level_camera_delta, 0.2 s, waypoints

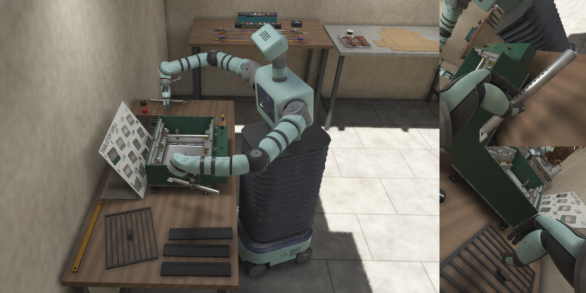R -282 1044 1795, 0 100 0, -2 0 -100, 27, tips 12 20 105, 17 59 105, 3 60 105. L -100 1050 1154, -1 100 -1, -33 -1 -94, 13, tips 12 -25 104, 18 -50 106, 4 -51 105. Base. Camera 1176, 1 59 81, 100 -1 0

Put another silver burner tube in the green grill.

R500500500500500500501t500499500i500499500m500500500 L488454528501494500487t501485495i499510496m499504498 B500500500
